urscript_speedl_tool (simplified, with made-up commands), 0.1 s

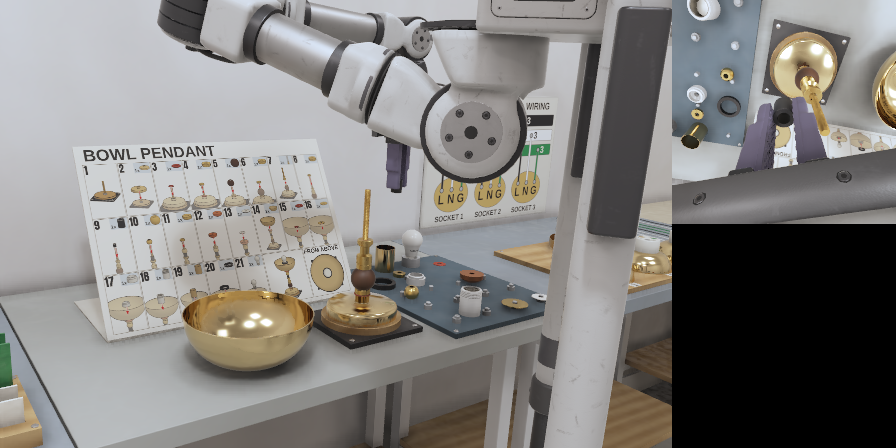R 107 184 1085, 0 100 0, -50 0 -86, 17. Base. Camera 425, 1 23 97, 100 -4 0

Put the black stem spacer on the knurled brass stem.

speedl(in_tool([-0.098, 0.083, -0.043, 0.03, 0.00, -0.22]), a=5)
rq_move(255)
set_base([0.000, 0.000, 0.00])
